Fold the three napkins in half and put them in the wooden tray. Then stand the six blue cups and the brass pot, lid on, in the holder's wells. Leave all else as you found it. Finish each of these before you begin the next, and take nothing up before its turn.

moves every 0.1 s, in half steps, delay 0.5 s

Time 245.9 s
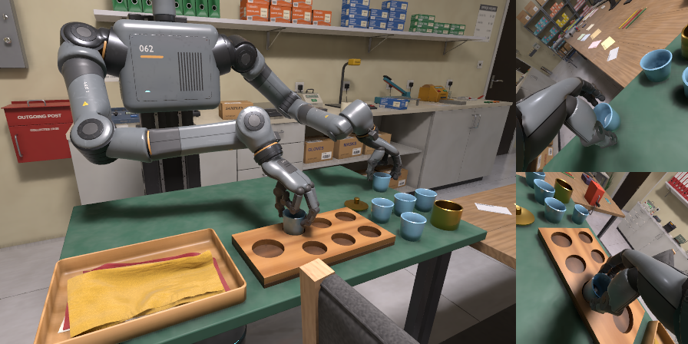C520 R517578404500600500581500442045t517517623i526578625m506578624r487542557e407538418 L595581477500600500403500475068t516495623i527411625m506411624r487460567e527534550

R500500500
hold
hold
hold
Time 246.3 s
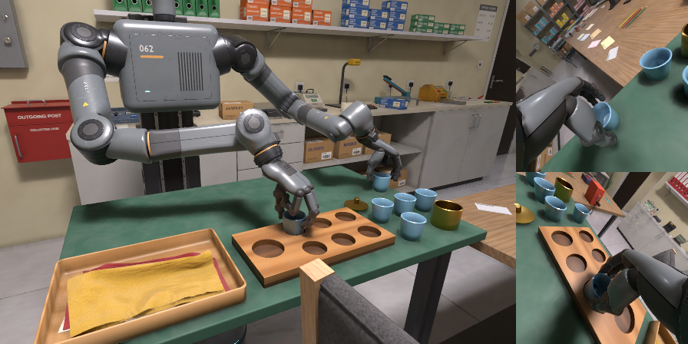C520 R517579404500600500581500442045t517517623i526578625m506578624r487542557e407539419 L595581477501600500403501475068t516495623i527411625m506411624r487460567e526534550

Rt500511499r500501499
hold
Rt500506500i500497500m500497500 Lt500499500
Rt500501500i500499500m500499500r500499501 Lt500494500i500502500m500502500r500500499
Rt501499500i500501500m500501500 Lt500498500i500501500m500501500r500500501
Rt501499500i500502500m500502500 Lt500498500m500501500r500501500
Rt501499500 Li500502500m500502500r500500501
hold
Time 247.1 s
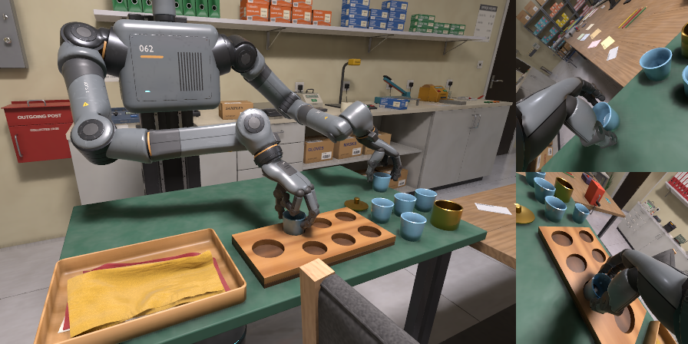C520 R517579404500600500581500442045t516517624i526578625m506578624r486543556e407539419 L595581477500600500403501475068t516495623i527411625m506411624r487460567e526534550

Rt500496500i500504500m500503500 Lt500498500i500504500m500504500
Rt500497500i500503500 Lt500496500i500501500m500501500r500500499
Rt500497500r500499503 Lt500499500i500501500m500501500
Rr500499505 Lt500498500i500501500m500501500
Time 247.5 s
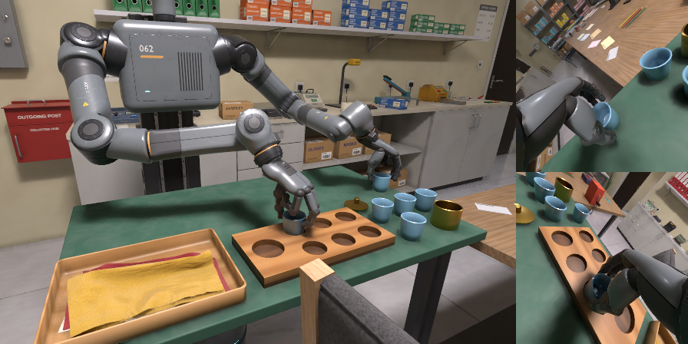C520 R517579404500600500581500442048t517515624i527579625m506579625r487542557e407539419 L595581477500600500403501475063t517492623i527412625m506412625r487460567e526534550

Rt500496500i500503500m500504500r500499505 Lt500495500i500503500m500503500r500500498
Rr500499506 Lt500498500i500503500m500503500r500500501
Lt500497500r500499500
Rr500500504 Lt500501500r500500501
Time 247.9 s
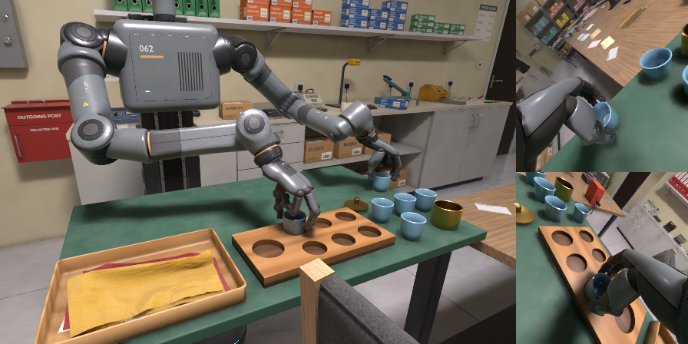C520 R517579404500600500581500442054t517512624i527583625m506582625r487542558e407539419 L595581477500600500403501475058t517490623i527415625m506415625r487460567e526534550

Lt501500500
Lt500496500i500502500m500502500r500500499
R499498498 Lt500499500i500501500m500501500r500500501
R499496498 Lt500496500i500502500m500502500r500500499
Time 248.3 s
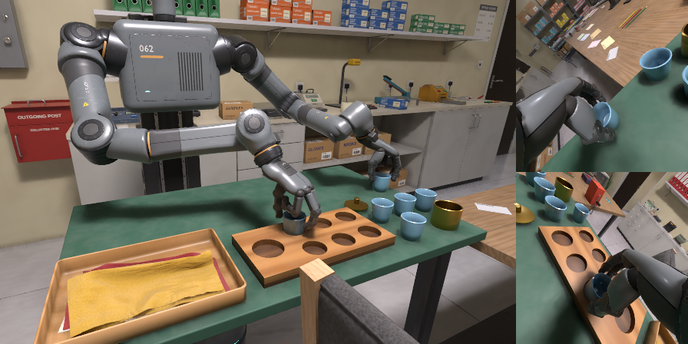C520 R517579404500600500581500442061t517508624i527585625m506586625r487540565e407539419 L595581477500600500403501475053t517487623i527418625m506418625r487460566e526534550

R498492501 Lt500496500i500503500m500503500r500500497
R498486501 Lr500500497
R500480500 Lt500496500i500503500m500503500r500500497
R500476500 Lm500504500r500500497
R500474500 Lt500495499m500504499
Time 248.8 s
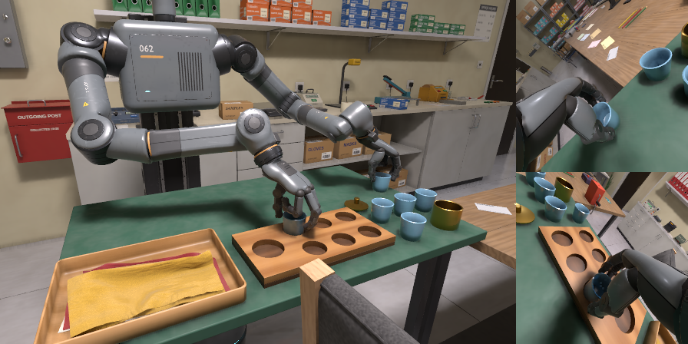C520 R517579404500600500581500442061t517508624i527585625m506586625r487540567e407538419 L595581477500600500403501475049t517485623i527419625m506419625r487460566e526534550

R500474500 Li500502499m500504499r500499498
R500474500 Lr500499498
R500474500e504486488 Li500502500
R500478500e502482484
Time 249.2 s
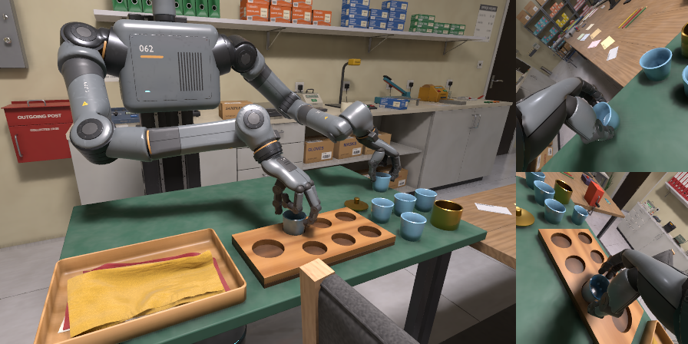C520 R517575404500600500581500442061t517508624i527585625m506586625r487540567e407538418 L595581477500600500403501475046t517483624i526422625m506420625r487460563e526534550

R500482500
R498488501
R498494501
R500498500
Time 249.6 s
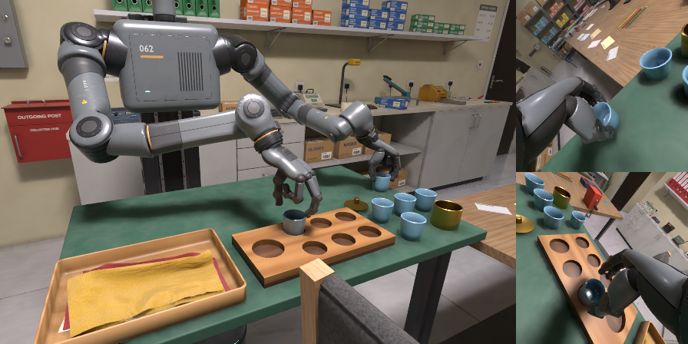C520 R517570404500600500581500442061t517508624i527585625m506586625r487540567e408536416 L595581477500600500403501475045t517483623i526423624m506420625r487459560e526534550

hold
hold
hold
R492486501e495490487 L500482500500502500500t500494500
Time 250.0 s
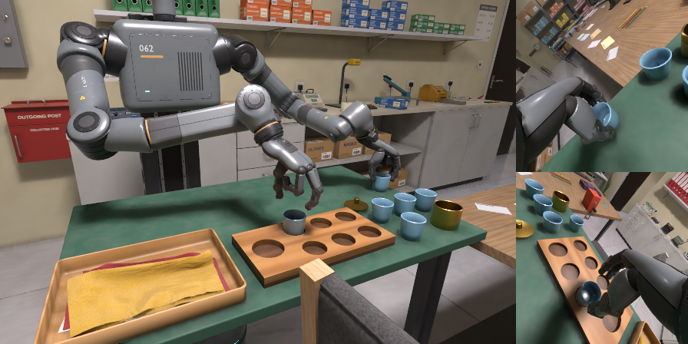C520 R517566404500600500581500442061t517508624i527585625m506586625r487540567e408534415 L595581477500600500403501475045t517483623i526423625m506420625r487459559e526534550

R482474503e488486481 L497464499500504500500t500493500m500504500
R468468500498502501500 L494456496500508500500m500504499r500499499
R456466499 L492456490501510502500m500505499
R442468496500504500500 L484458481501512502500t500494499
R429472490500506500500 L474464468500514500500r500500499
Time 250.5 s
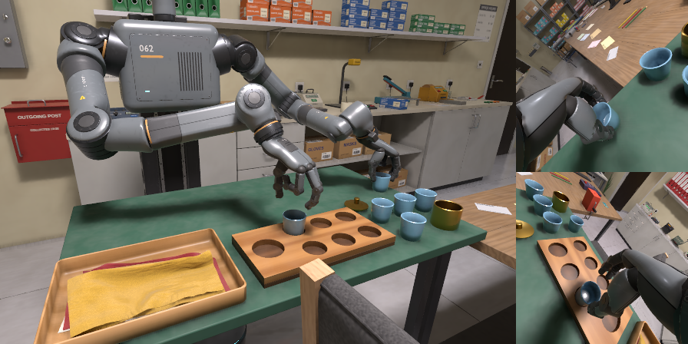C520 R517566404500600500581500442061t517508624i527585625m506586625r487540567e408533414 L595581477500600500403500475045t517483623i526423625m506420625r487459559e527533551

R421476487501508502500 L467472457500516500500
R419478486501508502500 L462476451500516500500
R420482485501510502500 L459482448500516500500e516498481
R426488487501510502500 L458488446500516500500e517498478
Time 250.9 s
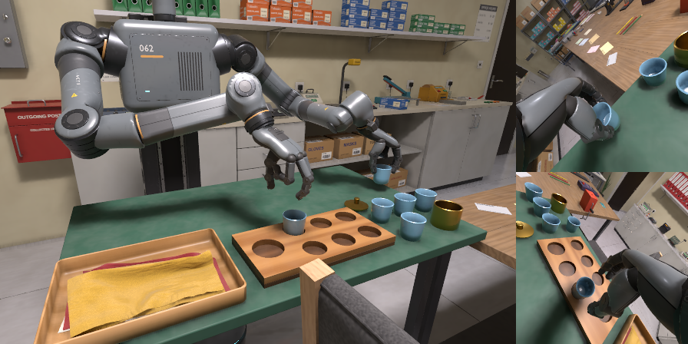C520 R509559404500600499581499441061t517508624i527585625m506586625r487540567e400533411 L594572475500600500402500481045t517483624i526423625m506420625r487458559e528531551

R433492489500508500500 L461494447500516500500e514502475
R438492491500506500500 L461498447498516501500e511504474
R441492492501506502500 L460500445498516501500
R443494493501508502500e452496504 L459498443500518500500
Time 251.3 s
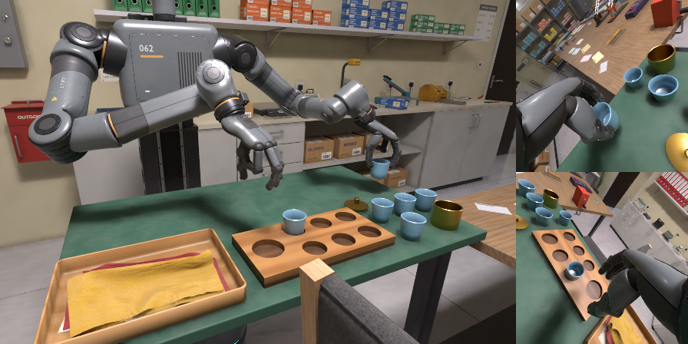C520 R492553401500600499577499436061t517508624i527585625m506586625r487540567e386536410 L587566465500600500400500493045t517483624i526423625m506420625r487458558e531531548

R445496492501508502500 L458498439500518500500
R445494492500508500500 L457498438500518500500
R448494493500506500500 L456500436501518502500
R448496493501506502500 L454500435499518503500
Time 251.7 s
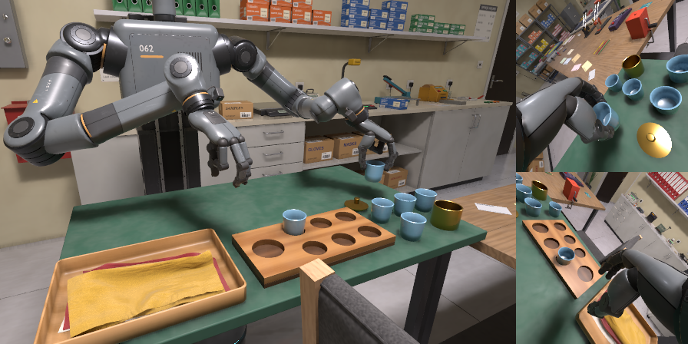C520 R478551399500600499573499431061t517508624i527585625m506586625r487540567e374537411 L578565453500600500400500506045t517483624i526423625m506420625r487458558e534532542

R449496493501508502500 L453500433498518501500
R451496492500508500500 L453498433500518500500
R454496493500506500500 L451498434500518500500e508506445
R457496496500506500500 L451500434498516501500e504504446
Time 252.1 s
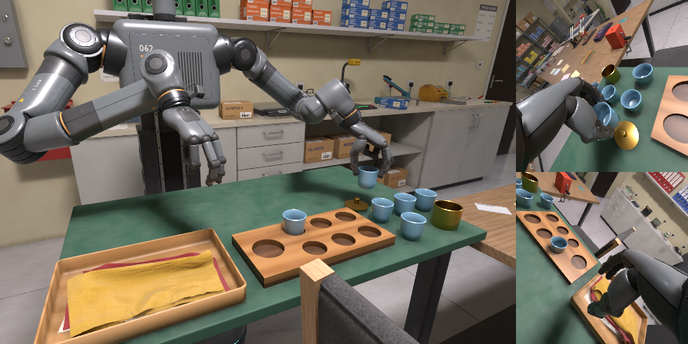C520 R465550398500600499569499427061t517508624i527585625m506586625r487540567e363536414 L569564440501600501402500520045t517483624i526423625m506420625r487458558e536533533

R459498495500506500500 L451500434498516501500e499506444
R461498494500506500500e482522535 L452498435498516501500e496506443
R466498497e515566567 L452498435498516501500e494506442
R468498496500504500500e543586588 L450500436500514500500e489504442
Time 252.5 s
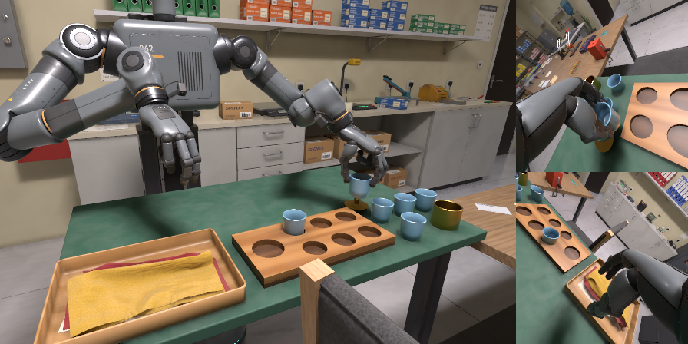C520 R454549396500600500565500424061t517508624i527585625m506586625r487540567e353536417 L558564425500600501406500533045t517483624i526423625m506420625r487458558e537536521

R470498495498506501500e553576586 L449500439500514500500
R472500496499506503500e553560578 L447502440498514501500
R475500497501506502500e551544566 L444508437498512501500
R477502496500506500500e544532555 L442512437500512500500
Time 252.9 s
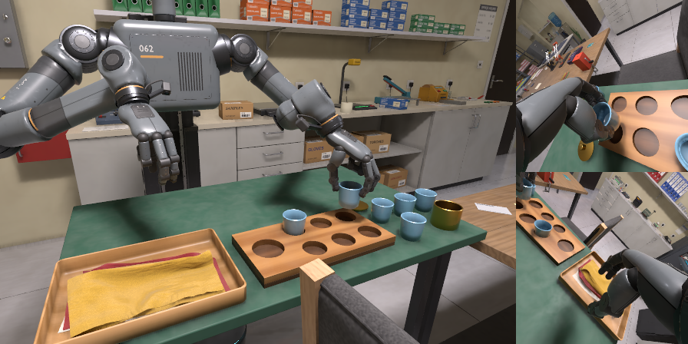C520 R445548395500600500561499421061t517508624i527585625m506586625r487540567e350542427 L547564410500600500410500544045t517483624i526423625m506420625r487458558e537537508

R481502495e535522544 L454518450500510500500
R485500495e530514531 L469524467
R488498498e521508520 L483530485498502501500
R491500499501502502500e512504513 L494534496
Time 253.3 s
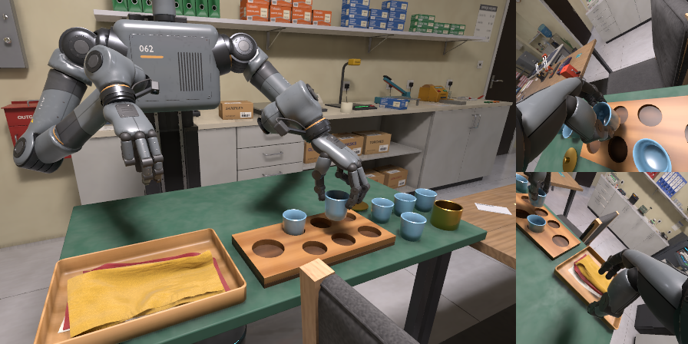C520 R439548394500600500558500419061t517508624i527585625m506586625r487540567e361556444 L536565396500600500416500554045t517483624i526423625m506420625r487458558e533537495

Re506502504 L499522498
R499500498
hold
hold
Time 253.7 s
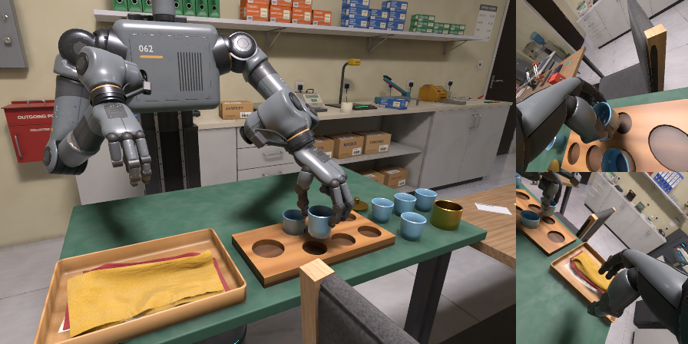C520 R435548393501600500556500417061t517508624i527585625m506586625r487540567e367559452 L526570386500600501419500558045t517483624i526423625m506420625r487458558e530539488

hold
L498500501
L497502499
L497504497
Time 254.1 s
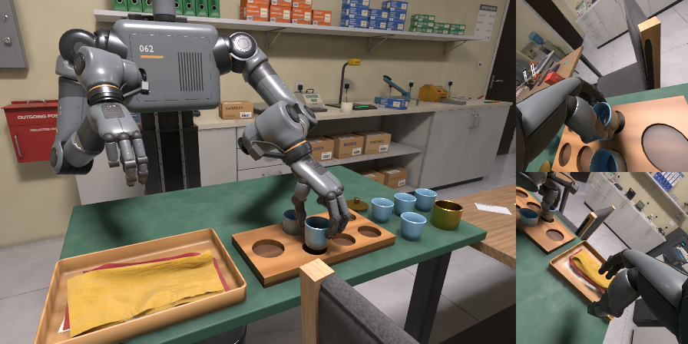C520 R434548393500600500556500417061t517508624i527585625m506586625r487540567e368560452 L526573386500600500419500558045t517483624i526423625m506420625r487458558e529539488

L497504497
L497506499
L498508501
L498508501
L500508500
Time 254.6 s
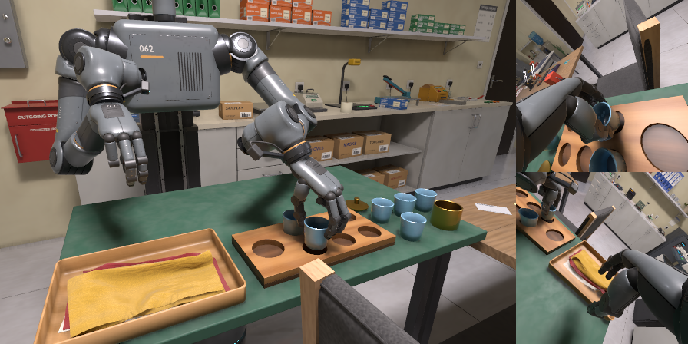C520 R434548393500600500556500417061t517508624i527585625m506586625r487540567e368560452 L526574386500600500419500558045t517483624i526423625m506420625r487458558e529539488

L500510500
L501510502
L501508502
L500508500
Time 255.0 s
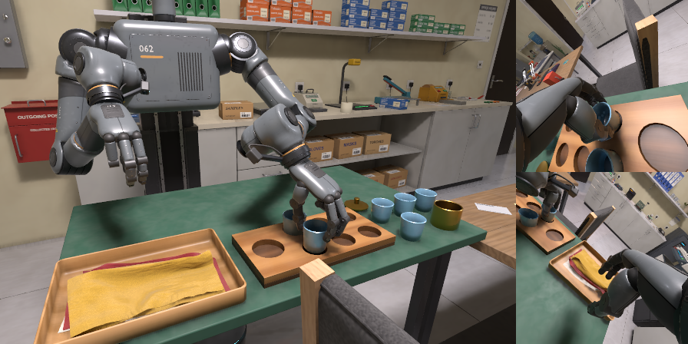C520 R434548393500600500556500417061t517508624i527585625m506586625r487540567e368560452 L525575385500600500419500559045t517483624i526423625m506420625r487458558e528540488

L500508500
L500500500
hold
hold
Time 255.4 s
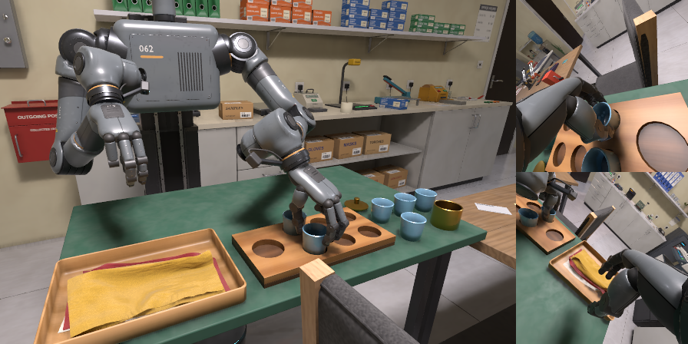C520 R434548393500600500556500417061t517508624i527585625m506586625r487540567e368560452 L525578386500600500419500558045t517483624i526423625m506420625r487458558e528540488

hold
hold
hold
Lt499494499
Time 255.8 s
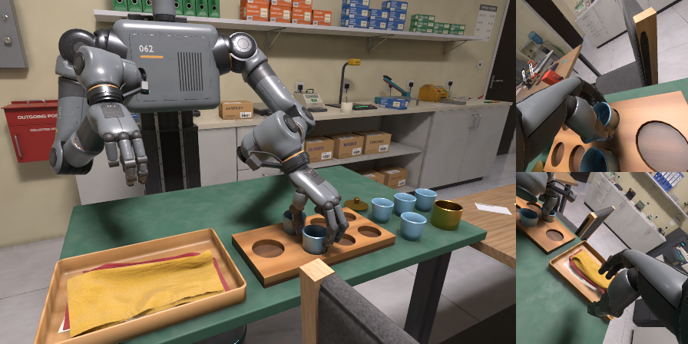C520 R434548393500600500556500417061t517508624i527585625m506586625r487540567e368560452 L525578386500600500419500558045t517483623i526423625m506421624r487458558e528541489

Lt500497500i500501500m500502500
Lt501500500i500499500m500499500
Lt500501500
Lt500502500i500498500m500498500
hold
Lt500501500m500499500
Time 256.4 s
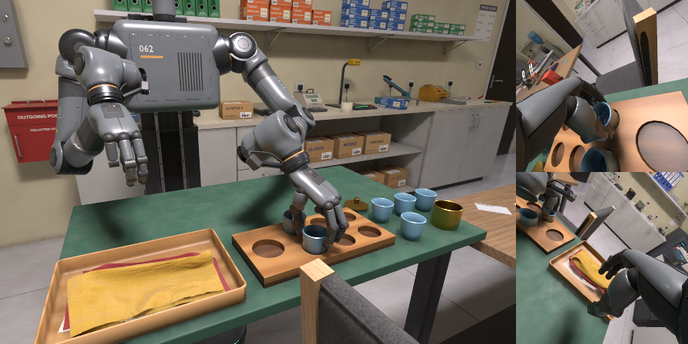C520 R434548393500600500556500417061t517508624i527585625m506586625r487540567e368560452 L525578386500600500419500558045t517483623i526423625m506421624r487458558e528541488

Lt500504500i500496500m500497500r500501502
Lm500499500r500501505
Lm500499500r500501505
Lt500501500m500501500r500501505
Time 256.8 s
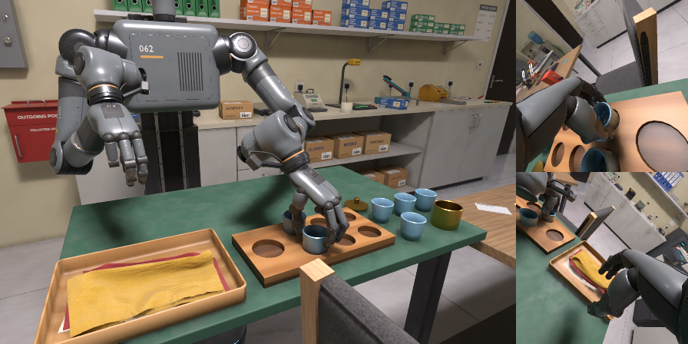C520 R434548393500600500556500417061t517508624i527585625m506586625r487540567e368560452 L525578386500600500419500558049t517486624i526421625m506418625r487458558e528541488

Lt500504500i500496500m500497500r500501504
hold
Lr500500502
hold
hold
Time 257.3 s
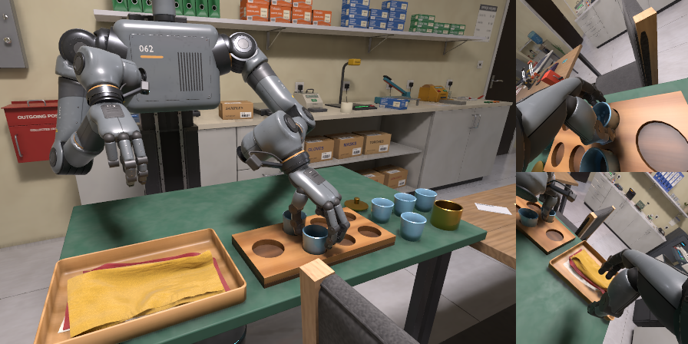C520 R434548393500600500556500417061t517508624i527585625m506586625r487540567e368560452 L525578386500600500419500558055t517489624i527417625m506417625r487459563e528541489

L500482500
L501466502t500502500i500498500m500498500
L510456503
L523456508m500498500
L545468516
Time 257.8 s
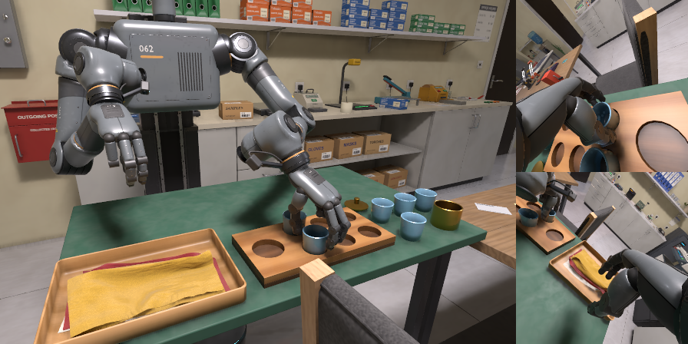C520 R434548393500600500556500417061t517508624i527585625m506586625r487540567e368560452 L525578386500600500419500558061t517492624i527414625m506414625r487460566e528541489

L566482523
L573492526
L573496526e528484536
L574500528e525482535
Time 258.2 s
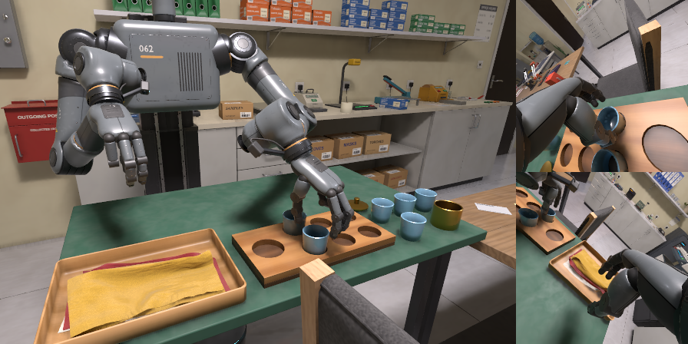C520 R434548393500600500556500417061t517508624i527585625m506586625r487540567e368560452 L528570386500600500419500558065t517494624i527412625m506412625r487460566e530539488

L575500525e523484534
L576502527
L576500527
L576500527
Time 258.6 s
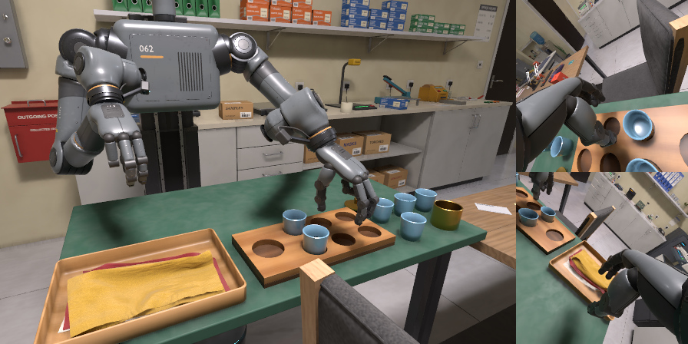C520 R434548393500600500556500417061t517508624i527585625m506586625r487540567e368560452 L543567392500600500419500559065t517494624i527412625m506412625r487460566e535536496

L575500525
L573502524
L568504524
L561508523
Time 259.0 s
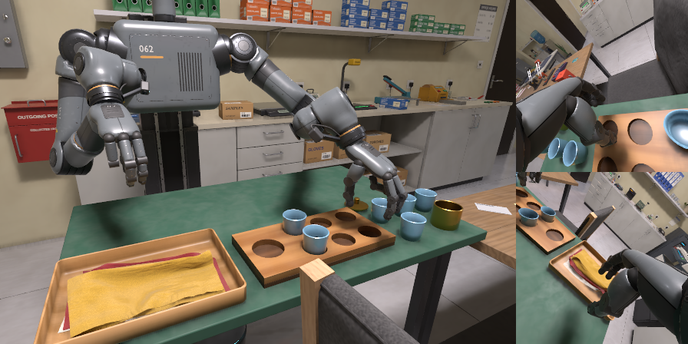C520 R434548393500600500556500417061t517508624i527585625m506586625r487540567e368560452 L560568398500600500419500558065t517494624i527412625m506412625r487460566e540533503

L554514521e509486511
L541520516
L528522510
L515516505
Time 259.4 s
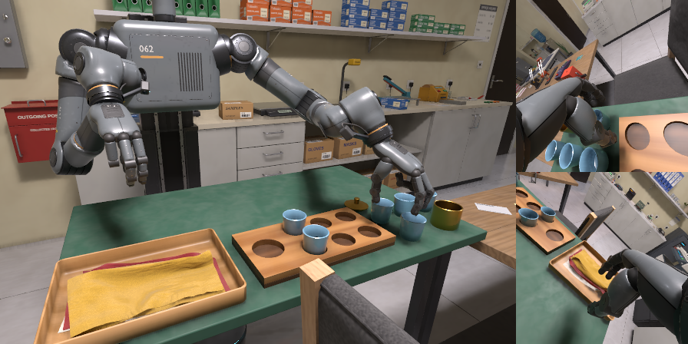C520 R434548393500600500556500417061t517508624i527585625m506586625r487540567e368560452 L576568403499600500419500559065t517494624i527412625m506412625r487460566e542530508

hold
hold
hold
hold
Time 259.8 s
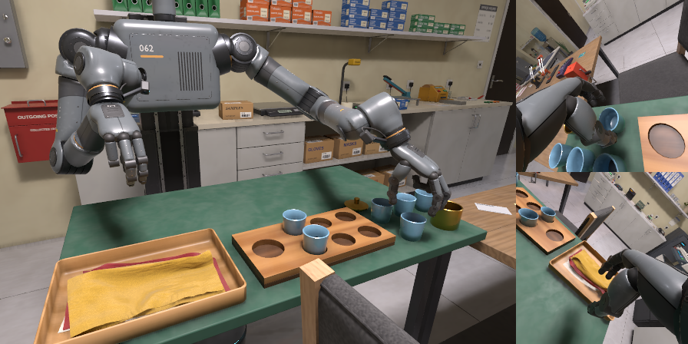C520 R434548393500600500556500417061t517508624i527585625m506586625r487540567e368559452 L585572406500600500419500558065t517494624i527412625m506412625r487460566e543528510

hold
L500502500
L499504498
L499506498
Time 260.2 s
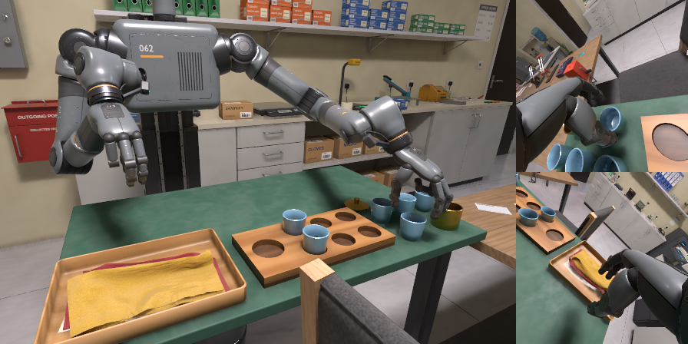C520 R434548393500600500556500417061t517508624i527585625m506586625r487540567e368559452 L586573406500600500419500558065t517494624i527412625m506412625r487460566e543528510

L499506498
L499508498
L501510497
L502510499
L500510500
L498510501
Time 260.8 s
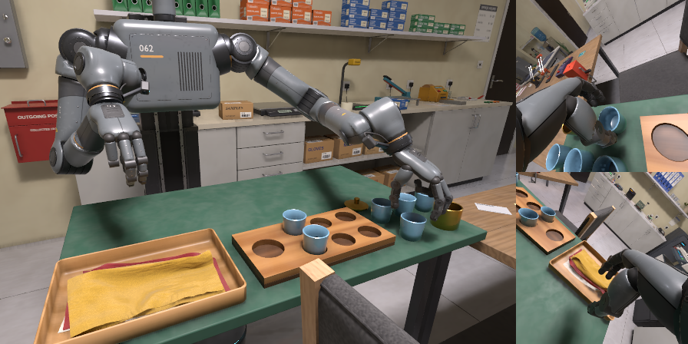C520 R434548393500600500556500417061t517508624i527585625m506586625r487540567e368559452 L586574406500600500419500558065t517494624i527412625m506412625r487460566e543529509

L498510501
L500510500
L500510500
L500510500
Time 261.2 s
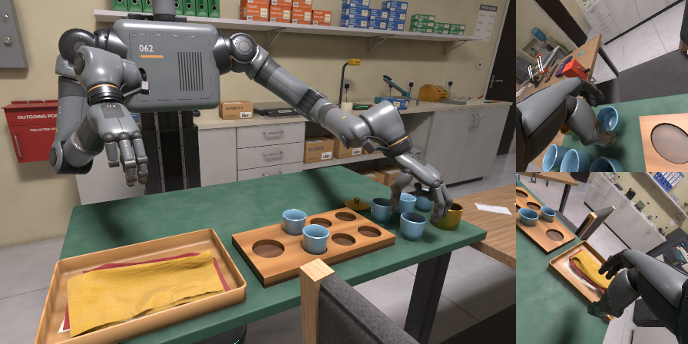C520 R434548393500600500556500417061t517508624i527585625m506586625r487540567e368559452 L586576406500600500419500558065t517494624i527412625m506412625r487460566e542529509

L501510502
L500508500
L500508500
L500506500
